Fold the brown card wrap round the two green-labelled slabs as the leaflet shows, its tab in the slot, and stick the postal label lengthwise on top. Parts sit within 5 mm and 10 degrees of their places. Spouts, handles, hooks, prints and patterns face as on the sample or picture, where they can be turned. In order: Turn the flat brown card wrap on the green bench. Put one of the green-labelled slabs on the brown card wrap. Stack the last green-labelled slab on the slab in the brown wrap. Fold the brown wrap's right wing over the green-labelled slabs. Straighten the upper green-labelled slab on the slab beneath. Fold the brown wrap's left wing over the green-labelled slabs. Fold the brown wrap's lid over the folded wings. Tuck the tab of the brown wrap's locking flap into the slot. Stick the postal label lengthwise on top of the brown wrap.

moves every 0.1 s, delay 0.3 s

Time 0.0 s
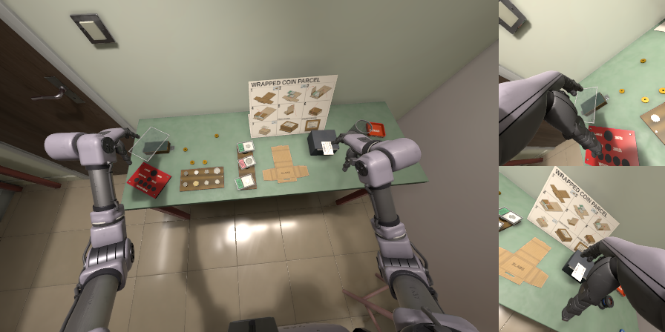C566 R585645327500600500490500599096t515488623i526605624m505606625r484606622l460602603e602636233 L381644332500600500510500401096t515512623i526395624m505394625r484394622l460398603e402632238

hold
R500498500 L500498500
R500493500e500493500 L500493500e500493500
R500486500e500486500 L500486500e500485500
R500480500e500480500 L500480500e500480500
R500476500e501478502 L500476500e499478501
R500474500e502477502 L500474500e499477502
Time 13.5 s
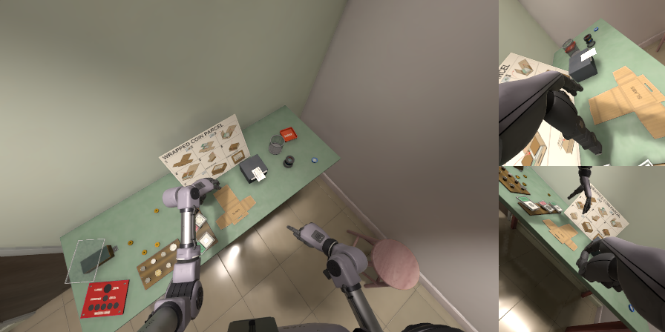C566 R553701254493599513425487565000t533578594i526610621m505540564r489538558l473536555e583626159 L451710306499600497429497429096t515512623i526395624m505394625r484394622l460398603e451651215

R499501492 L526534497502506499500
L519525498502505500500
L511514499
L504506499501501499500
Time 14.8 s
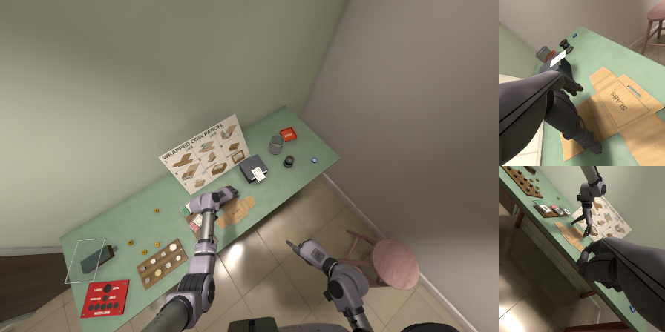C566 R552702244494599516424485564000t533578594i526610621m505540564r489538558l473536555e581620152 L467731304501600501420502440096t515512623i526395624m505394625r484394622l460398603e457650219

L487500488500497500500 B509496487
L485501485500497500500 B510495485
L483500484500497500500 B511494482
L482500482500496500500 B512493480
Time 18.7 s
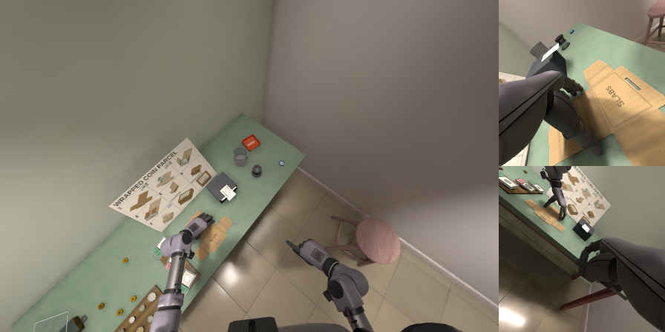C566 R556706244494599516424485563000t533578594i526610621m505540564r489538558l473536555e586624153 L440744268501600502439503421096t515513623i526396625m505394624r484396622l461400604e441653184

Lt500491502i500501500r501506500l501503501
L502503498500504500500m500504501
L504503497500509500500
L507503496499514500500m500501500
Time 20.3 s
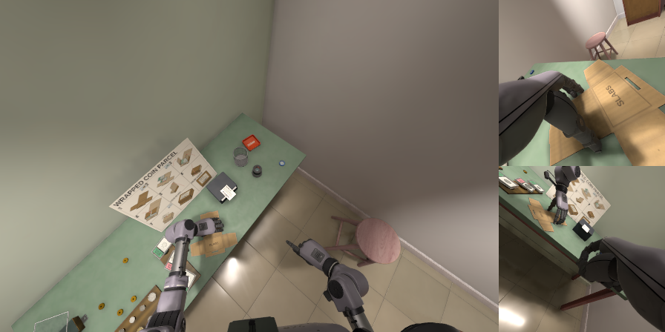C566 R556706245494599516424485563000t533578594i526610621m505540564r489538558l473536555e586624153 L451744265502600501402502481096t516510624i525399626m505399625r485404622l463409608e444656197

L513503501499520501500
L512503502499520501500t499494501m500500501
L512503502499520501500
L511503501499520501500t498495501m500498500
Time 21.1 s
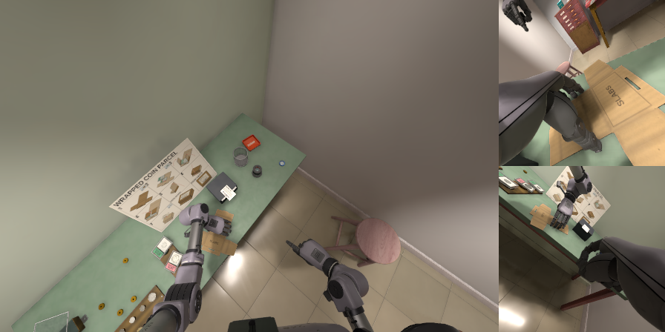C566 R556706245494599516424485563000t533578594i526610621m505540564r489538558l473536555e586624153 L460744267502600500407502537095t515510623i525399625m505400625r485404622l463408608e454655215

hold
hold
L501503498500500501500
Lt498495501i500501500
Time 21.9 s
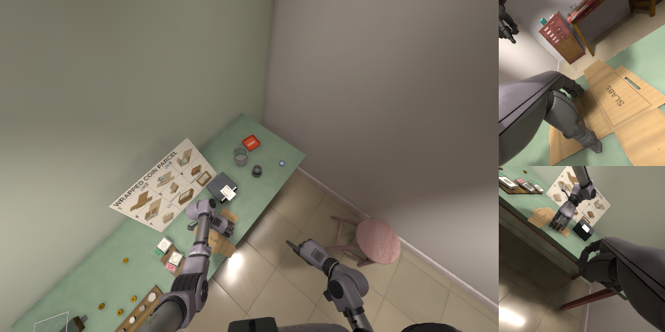C566 R556706245494599516424485563000t533578594i526610621m505540564r489538558l473536555e586624153 L462744268502600499414502550096t516510624i525399626m505399625r485404622l462408608e456654219

L500501499t501494501m500503500
L500500500
Li500504500
hold
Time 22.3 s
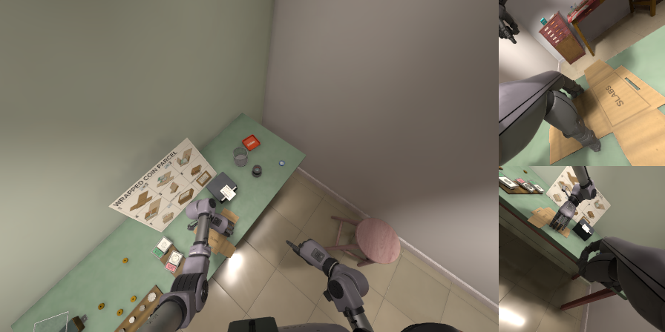C566 R556706245494599516424485563000t533578594i526610621m505540564r489538558l473536555e586623153 L462743268502600499414502550094t514508624i525399626m505399625r485405622l463409608e456654218

hold
hold
L500501499t500497501i500502501m500501500l500499500
L500503498t500501500i500499500m500500501l500499500
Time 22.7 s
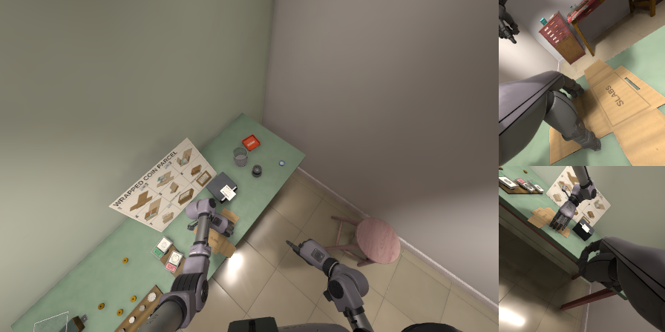C566 R556706244494599516424485563000t533578594i526610621m505540564r489538558l473536555e586623153 L462743268502600499414502550093t515508624i525400625m505399625r485405622l463409608e456654219

L500504498m500499500r500499500
Li500499500m500499500
L500503498t500501500i500499500m500498500r500498500l500499499
Li500499500m500498500r500498500l500498499
Lt500505498i500496499m500494500r500495500l499495498
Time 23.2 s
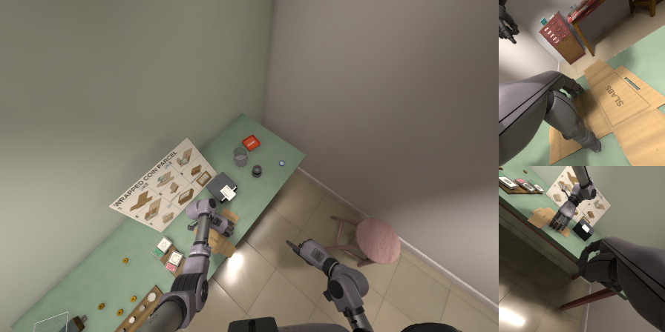C566 R556706245494599516424485563000t533578594i526610621m505540564r489538558l473536555e586624153 L462744268502600499414502550095t515509624i526398625m505399625r485404622l463409608e456654219

Lm500493500r499492500l498492497
Lt501505498m500493500r499493500l498492497
Lt501503499r500495500l498492496
hold
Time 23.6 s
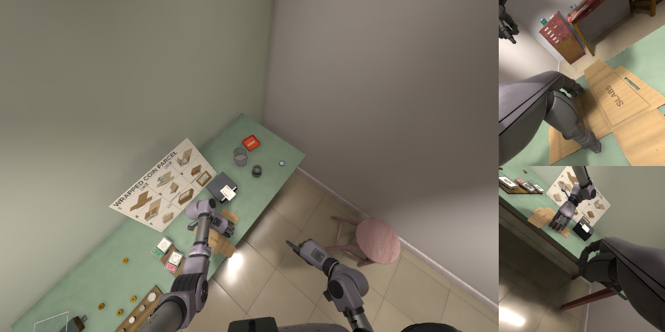C566 R556706245494599516424485563000t533578594i526610621m505540564r489538558l473536555e586624153 L462744268502600499414502550096t514512623i526394624m505395625r484399622l462406607e456654218

Lm500498501
Lt501500500
Lt501499500
Lm500499500
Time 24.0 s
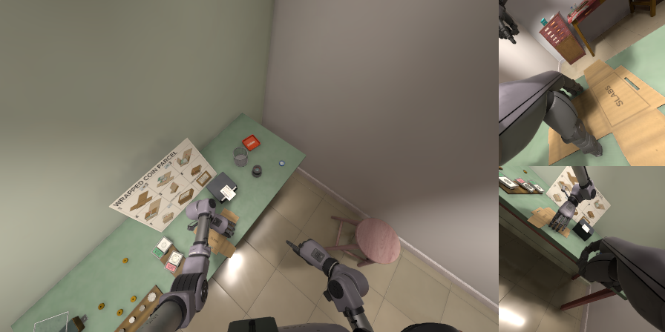C566 R556706245494599516424485563000t533578594i526610621m505540564r489538558l473536555e586624153 L462744268503600499414503550096t515514622i526394624m505392625r484394622l460398603e456654218

Lt501498500m500500501
Lt501497501m500501500
Lt500496501
Lt500495502
Lt500494502m500502500
hold
Lt500495501
Lt500496500m500503501
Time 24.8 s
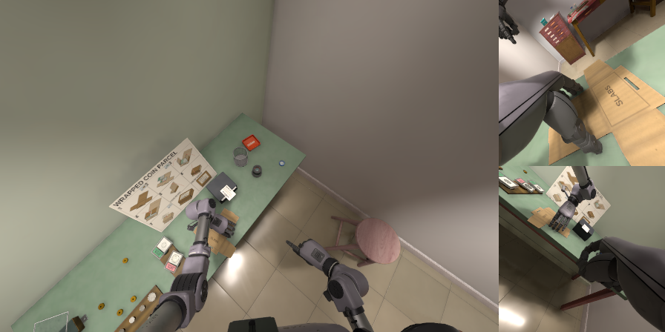C566 R556706245494599516424485563000t533578594i526610621m505540564r489538558l473536555e586624153 L462744268502600499414502550096t516511623i526394624m505391625r484394622l460398603e456654218

Lt500497500m500504501
hold
Lm500505501
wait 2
Lt499497501m500505501
hold
Lm500506501
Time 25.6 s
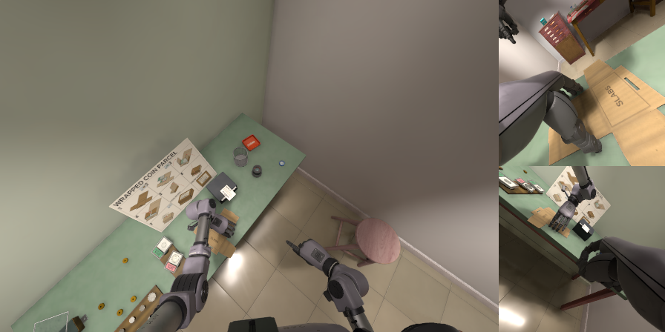C566 R556706244494599516424485563000t533578594i526610621m505540564r489538558l473536555e586624153 L462744268502600499414502550096t515510623i526394624m505393625r484394622l460398603e456654218

hold
Lt499497500
Lm500506502
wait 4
Lt500499501
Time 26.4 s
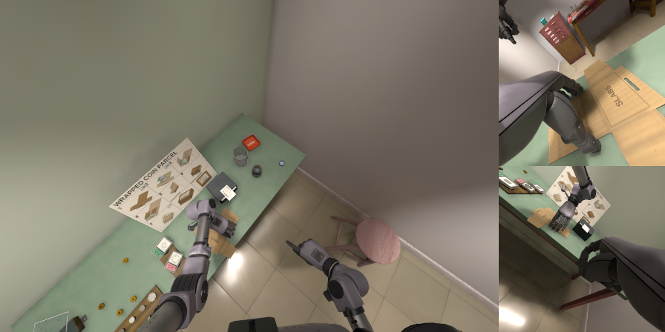C566 R556706244494599516424485563000t533578594i526610621m505540564r489538558l473536555e586624153 L462744268502600499414503550096t515509622i526394624m505394626r484394622l460398603e456654218

hold
hold
Lt501498500
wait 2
Lt501498501
L500503499500500501500t501498501
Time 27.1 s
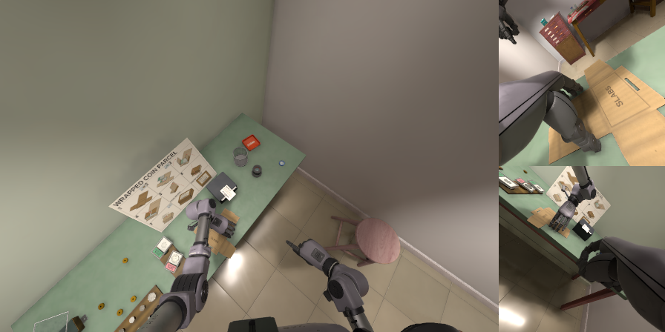C566 R556706244494599516424485563000t533578594i526610621m505540564r489538558l473536555e586624153 L462744268502600499414503550096t515509623i526394624m505394626r484394622l460398603e456654218

Lm500505500
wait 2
Lt500498500m500503501
L499502499
L499499499
L499492499t501498501
L498482499500499500500t500502500m500501500
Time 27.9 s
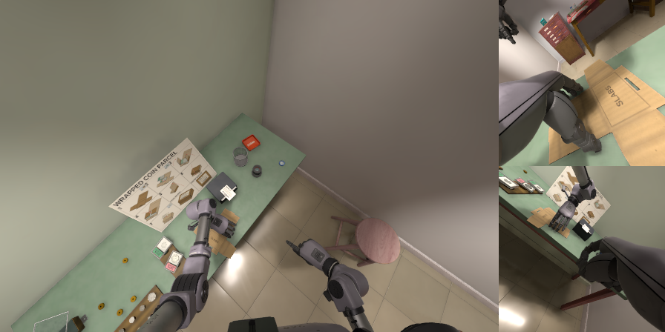C566 R556706245494599516424485563000t533578594i526610621m505540564r489538558l473536555e586624153 L462744268502600499414502551096t515509623i526394624m505394625r484394622l460398603e456654218

L494476499500495500500t500504500m500497499
L488474496500489501500
L481479494500485501500
L474485492500482500500t500501500m500499500
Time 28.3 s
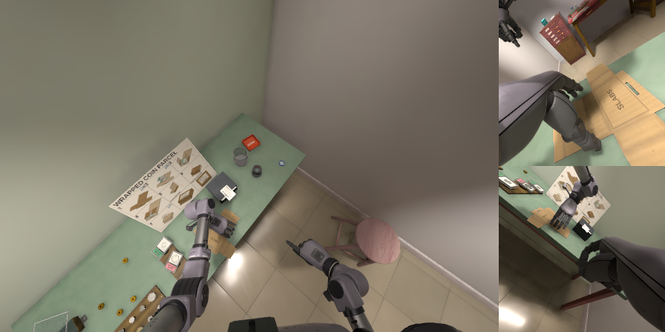C566 R556706245494599516424485563000t533578594i526610621m505540564r489538558l473536555e586623153 L461737267502600499412502548096t516510623i526394624m505396626r484394622l460398603e456655213

L470491491500481500500
L468496490500481500500
L468500490500481500500
L467500489500480500500
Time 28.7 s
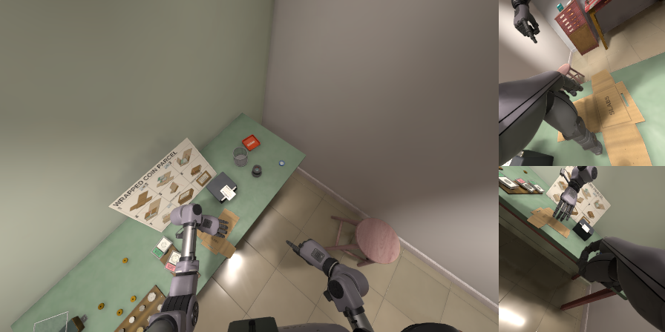C566 R556706245494599516424485563000t533578594i526610621m505540564r489538558l473536555e586623153 L451730264501600500403501525096t515513623i526394624m505394625r484394622l460398603e446656201

L468500489500481500500
L468500490500482500500
L468500490500481500500
L467500489500481500500
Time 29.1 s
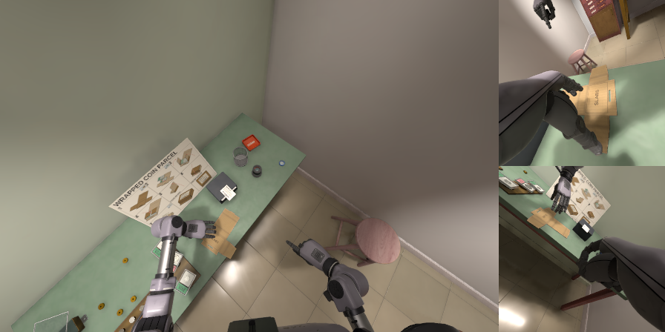C566 R556706244494599516424485563000t533578594i526610621m505540564r489538558l473536555e586623153 L437730260501600499400501496096t515513623i526394624m505394625r484394622l460398603e431653190

L467500489500481500500
L467500490501481500500
L467500490501481501500
L468500489500481501500
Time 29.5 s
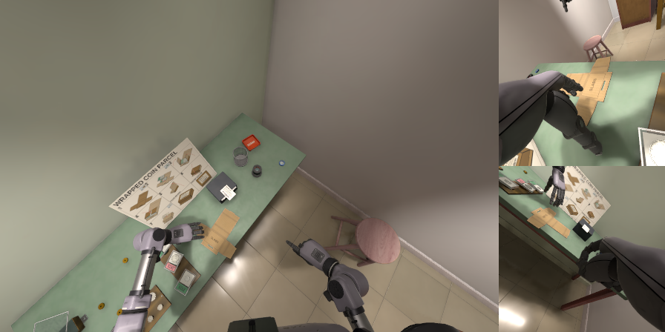C566 R556706244494599516424485563000t533578594i526610621m505540564r489538558l473536555e586623153 L423729255501600499405501468096t515513623i526394624m505394625r484394622l460398603e416647181

L468500490500481500500
L467500489500481500500
L468500489500481501500
L468500490500481501500
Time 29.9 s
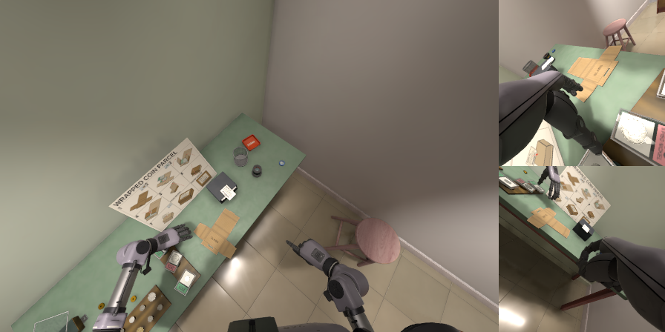C566 R556706244494599516424485563000t533578594i526610621m505540564r489538558l473536555e586623153 L409729251501600500418500442096t515513623i526394624m505394625r484394622l460398603e404638174

L470500491501482500500
L471499491501484500500
L479500492500488501500
L489500497500493501500
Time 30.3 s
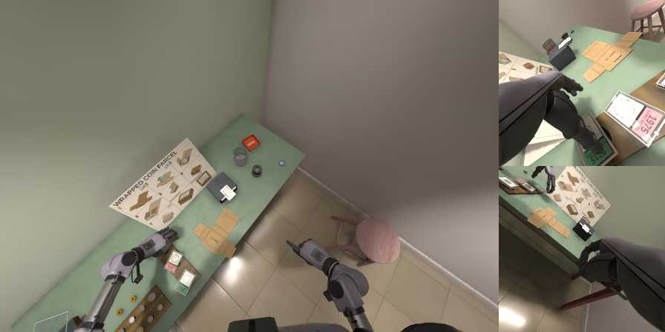C566 R556706245494599516424485563000t533578594i526610621m505540564r489538558l473536555e586623153 L396729247500600500437500422096t515513623i526394624m505394625r484394622l460398603e396630169

L496501499500497500500
hold
L500500500
hold
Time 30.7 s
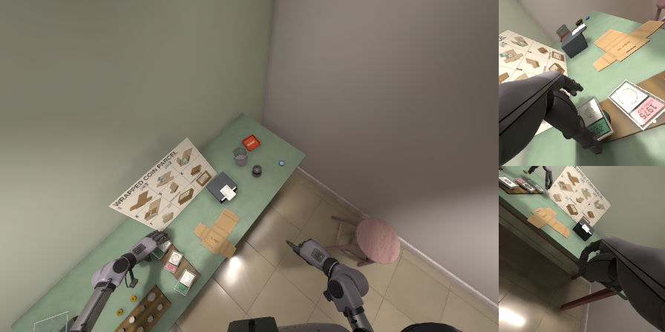C566 R556706244494599516424485563000t533578594i526610621m505540564r489538558l473536555e586623153 L390729245500600500448500415096t515513623i526394624m505394625r484394622l460398603e393626168

hold
L500506500
L500512500500501500500
L500517501
L500519501
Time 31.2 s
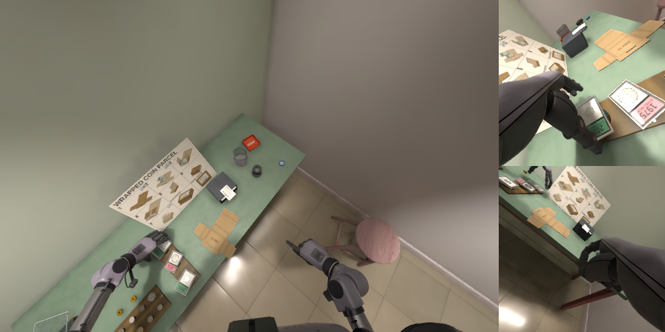C566 R556706244494599516424485563000t533578594i526610621m505540564r489538558l473536555e586623153 L390730245500600500447500415096t515513623i526394624m505394625r484394622l460398603e393627168

L500516500
L501511500
L500505500
hold
